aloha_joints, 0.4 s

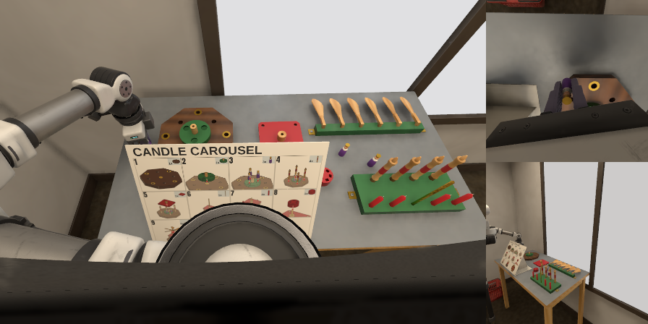R joints -84 100 107 107 85 71 -124, 642 271 84, 0 1 -100, 97 24 0, 18. Torso joints 666. Base. Head -2 60. Camera 237 -2 661, 50 -2 -87, -3 -100 0
[-1.471, 1.750, 1.866, 1.859, 1.487, 1.245, -2.163, 0.17, 0.666, 0.000, 0.000, 0.000, -0.033, 1.047]

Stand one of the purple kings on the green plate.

[-1.244, 1.778, 1.800, 1.834, 1.438, 1.304, -2.509, 0.00, 0.667, 0.000, 0.000, 0.000, -0.033, 1.047]
